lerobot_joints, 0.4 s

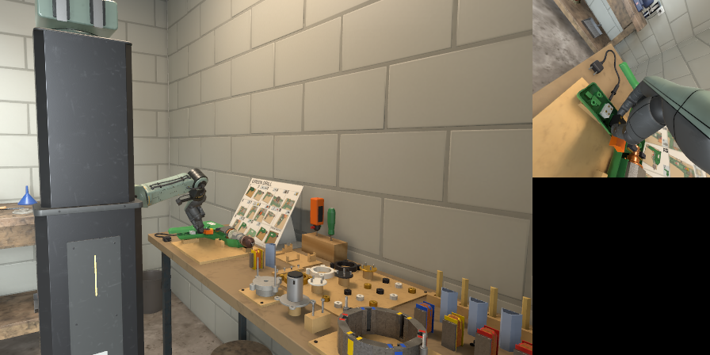R joints 81 8 94 33 -79 -87, 265 -489 66, -3 -33 -94, 100 -1 -3, 10, tips 20 36 148, 21 76 150, 8 54 76, -14 52 68. Torso joints 809. Base. Camera -1209 154 431, 83 -56 -9, -56 -83 1
{"j1.pos": 80.9, "j2.pos": 7.8, "j3.pos": 93.9, "j4.pos": 32.5, "j5.pos": -78.5, "j6.pos": -86.8, "grip.pos": 8, "thumb_x.pos": 20.0, "thumb_y.pos": 36.2, "thumb_z.pos": 148.1, "index_x.pos": 20.7, "index_y.pos": 75.7, "index_z.pos": 150.3, "middle_x.pos": 8.3, "middle_y.pos": 54.3, "middle_z.pos": 75.9, "ring_x.pos": -13.5, "ring_y.pos": 52.2, "ring_z.pos": 67.5, "t1.pos": 809.1, "forward.pos": 0.0, "left.pos": 0.0, "turn_left.pos": 0.0}

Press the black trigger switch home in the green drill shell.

{"j1.pos": 80.4, "j2.pos": 6.3, "j3.pos": 95.0, "j4.pos": 32.5, "j5.pos": -75.6, "j6.pos": -88.7, "grip.pos": 0, "thumb_x.pos": 21.2, "thumb_y.pos": 53.8, "thumb_z.pos": 142.5, "index_x.pos": 23.7, "index_y.pos": 57.7, "index_z.pos": 144.1, "middle_x.pos": 8.2, "middle_y.pos": 53.5, "middle_z.pos": 76.5, "ring_x.pos": -13.5, "ring_y.pos": 52.3, "ring_z.pos": 67.6, "t1.pos": 809.1, "forward.pos": 0.1, "left.pos": 0.0, "turn_left.pos": 0.0}
